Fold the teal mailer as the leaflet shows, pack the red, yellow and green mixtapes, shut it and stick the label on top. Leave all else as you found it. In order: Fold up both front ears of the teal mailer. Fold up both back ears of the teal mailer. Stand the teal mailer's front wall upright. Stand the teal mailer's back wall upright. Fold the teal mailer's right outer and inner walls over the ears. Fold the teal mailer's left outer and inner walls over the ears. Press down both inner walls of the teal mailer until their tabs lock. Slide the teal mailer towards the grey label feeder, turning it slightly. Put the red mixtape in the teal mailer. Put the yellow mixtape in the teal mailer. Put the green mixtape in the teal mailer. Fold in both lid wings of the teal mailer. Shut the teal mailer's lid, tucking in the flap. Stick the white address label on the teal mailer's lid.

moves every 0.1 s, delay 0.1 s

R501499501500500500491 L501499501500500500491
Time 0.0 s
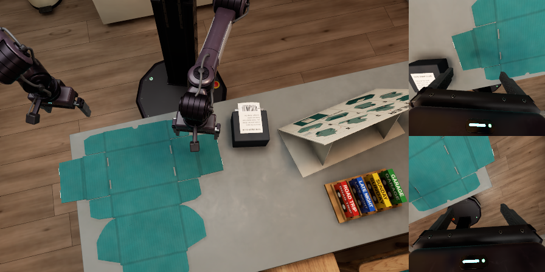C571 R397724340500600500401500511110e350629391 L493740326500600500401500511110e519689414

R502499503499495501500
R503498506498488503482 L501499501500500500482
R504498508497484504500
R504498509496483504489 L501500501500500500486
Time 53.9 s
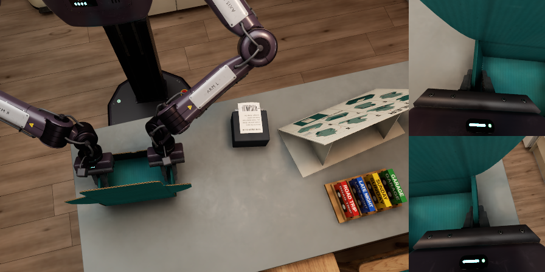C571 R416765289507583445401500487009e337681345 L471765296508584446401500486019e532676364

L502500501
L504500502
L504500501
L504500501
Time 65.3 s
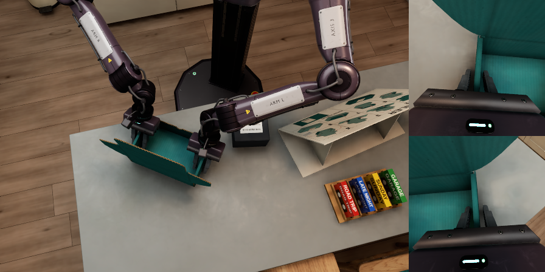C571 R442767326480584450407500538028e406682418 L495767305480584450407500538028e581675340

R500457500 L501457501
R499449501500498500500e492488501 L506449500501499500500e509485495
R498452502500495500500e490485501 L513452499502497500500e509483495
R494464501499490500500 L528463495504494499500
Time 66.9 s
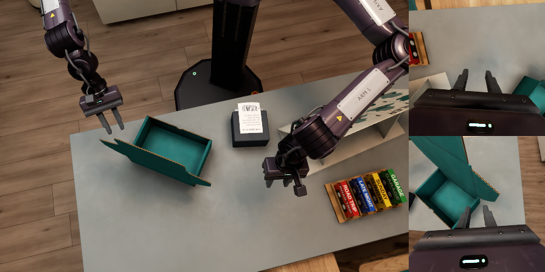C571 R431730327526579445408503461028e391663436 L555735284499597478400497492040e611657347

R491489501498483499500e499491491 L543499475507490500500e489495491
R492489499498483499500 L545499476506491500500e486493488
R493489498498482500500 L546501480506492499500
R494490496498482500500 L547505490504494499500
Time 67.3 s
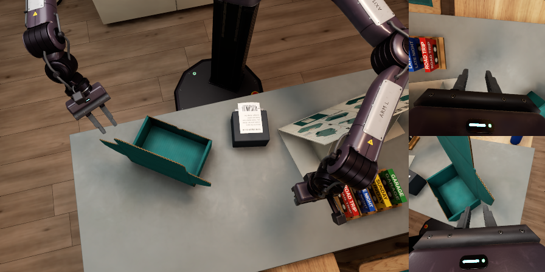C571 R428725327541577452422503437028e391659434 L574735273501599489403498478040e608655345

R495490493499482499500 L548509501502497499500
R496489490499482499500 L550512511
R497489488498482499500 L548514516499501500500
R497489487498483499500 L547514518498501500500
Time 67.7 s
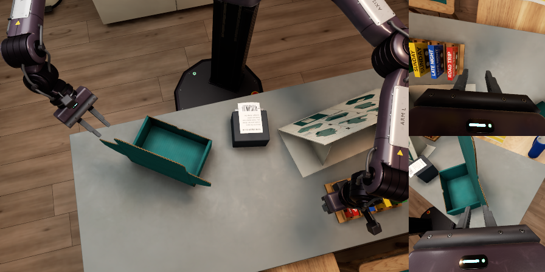C571 R425721323554576464443502418028e393656423 L596739272503600494404501472040e610655346

R497489487498484500500 L542513518498501500500
R498493492499490500500 L525507512
R498497498
hold
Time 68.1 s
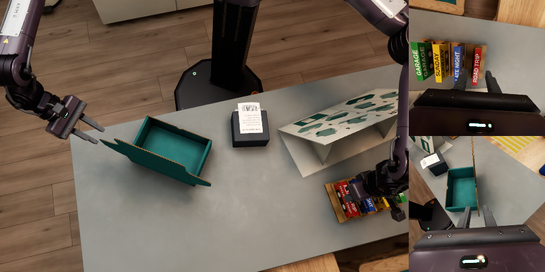C571 R424717317562574475462500407028e400650407 L613745278502600492404500474040e620654355

L498498502
hold
hold
R502499503
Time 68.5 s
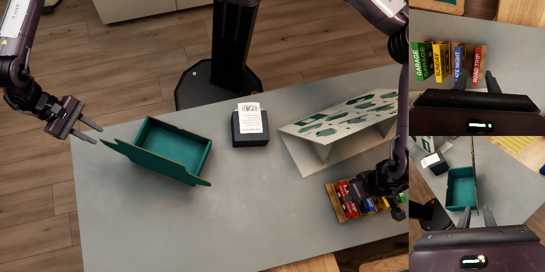C571 R423717317562574475462500407028e400650407 L613745278502600491404500474040e620654355

L500499502
R500500503
R499500503499500500500
hold
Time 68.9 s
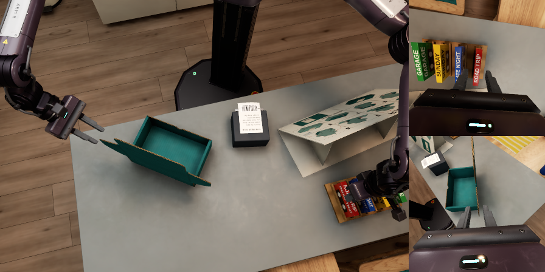C571 R424717318562574475462500407028e400650408 L613745278502600492404500474040e620654355

hold
L501514501500501500500
L501528500
L500530500
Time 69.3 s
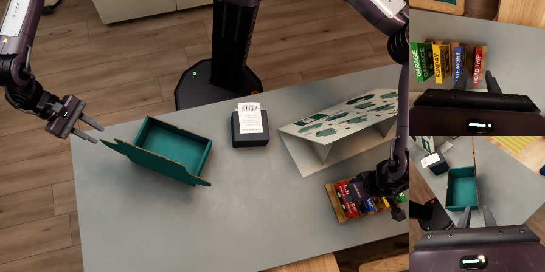C571 R424717318562574475462500407028e400650408 L613747278502600492403500474040e619655354

L500525501
L500514503
hold
hold
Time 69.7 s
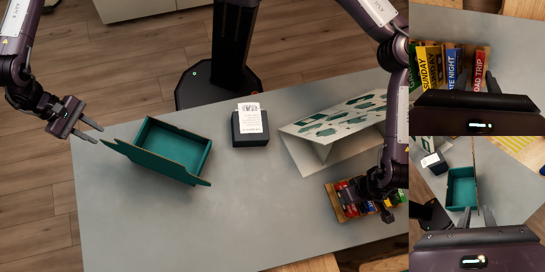C571 R424717317562574475462500407028e400650408 L614759278502600492403500474040e616660352

L499499502499500500469
L499499501
hold
hold
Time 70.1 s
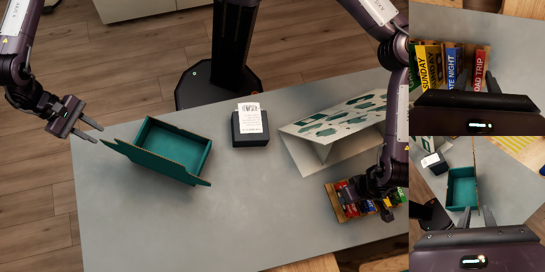C571 R424717318562574475462500407028e400650408 L614759278502600491403500474040e616660353

hold
hold
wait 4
L499497502
hold
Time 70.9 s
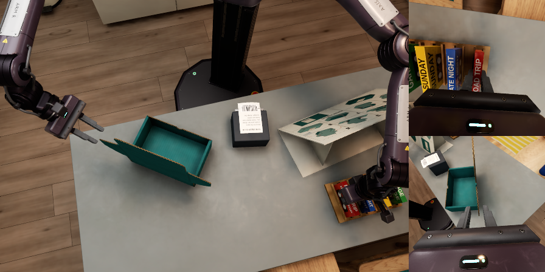C571 R424717318562574475462500407028e400650408 L614759278502600491403500475016e616660353

hold
hold
L499476501
L498453501
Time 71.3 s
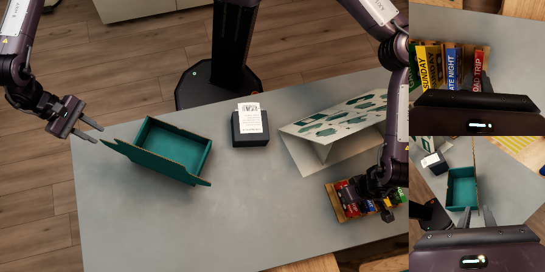C571 R424717318562574475462500407028e400650408 L613757278502600491403500475016e616660353

L494446501
L486453499501500500500
L471470492501499500500e485494484
R500500501 L456488486e475499477
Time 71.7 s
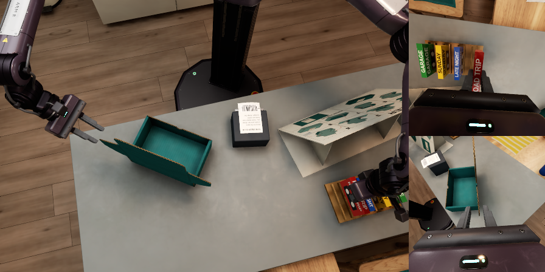C571 R424717318562574475462500407028e400650408 L609736276502600491403499474016e620653354

L450496483500499499500
L449498486
L450498496500501500500
L451497508499504501500
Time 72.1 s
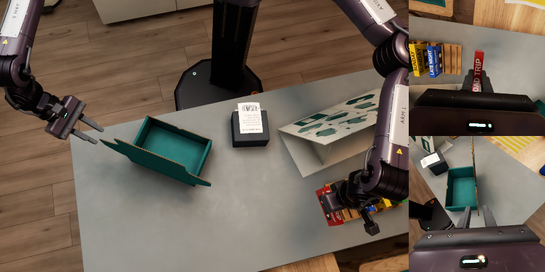C571 R424717317562574475462500407028e400650408 L587735269503600492404500473016e609653345

L452497519499507501500e493496494
L454499526500509500500e495490495
L455499528500510500500e494492495
L455499529500510500500e491496494
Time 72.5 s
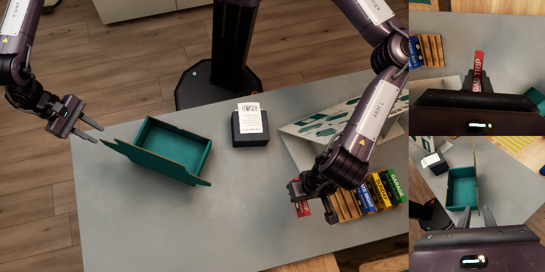C571 R424717318562574475462500407028e400650409 L566735278502600491401500484016e606652343

L455499529500509500500e489495493
L455499530501509501500e484495490
L455499530501510501500e482497490
L455499528500510500500e477494488
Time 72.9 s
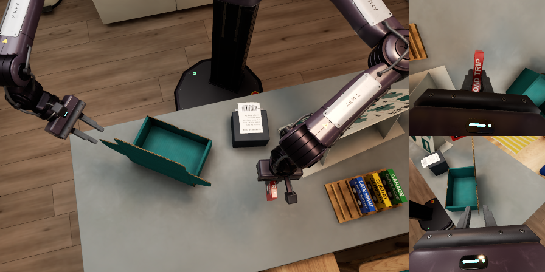C571 R424717318562574475462500407028e400650408 L546735290500600491400500499016e603649341

L454499526500509500500e472497487
L452499523500508500500e468499487
L452500521500507500500e464494487
L451499518500506500500e459496488
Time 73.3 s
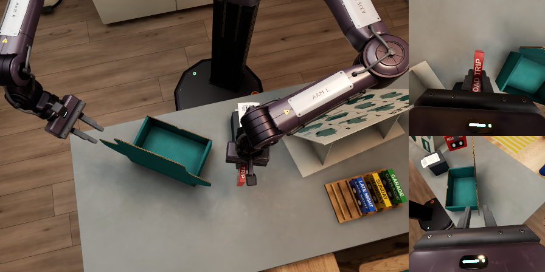C571 R424717318562574475462500407028e400650408 L525735301499600491401500512016e593648336

L451498517500505500500e456499490
L451499518500505501500
L451499518500505501500
L451499517500506500500
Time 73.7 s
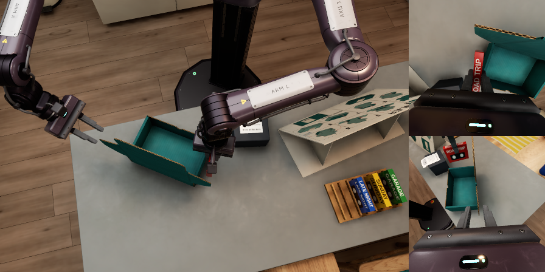C571 R423717318562574475462500407028e400651408 L502735308498600491402500520016e575647332

L451500517500506500500
L451499517500505501500
L451499518500505501500e450499509
L452499517499506500500
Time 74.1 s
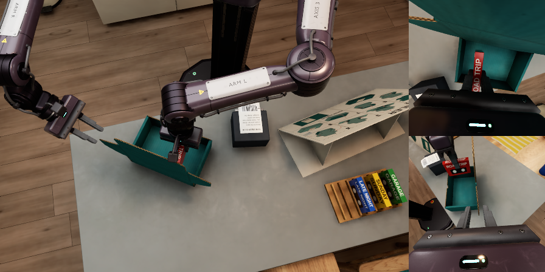C571 R423717318562574475462500407028e400651408 L480735315497600492404500528016e555649332

L452500517499506500500
L455506517500505501500
L469521511500503501500
L485538506
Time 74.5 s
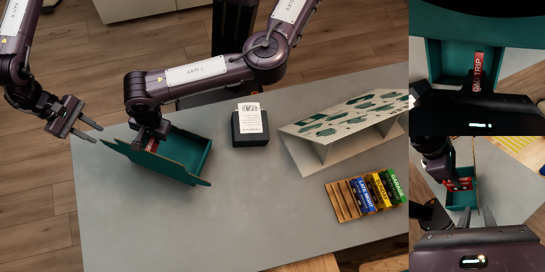C571 R423717318562574475462500407028e400650408 L458738322497600492407500536016e533649340

L496544502499501501500
L501541500
L503531500
L502520501500500500512
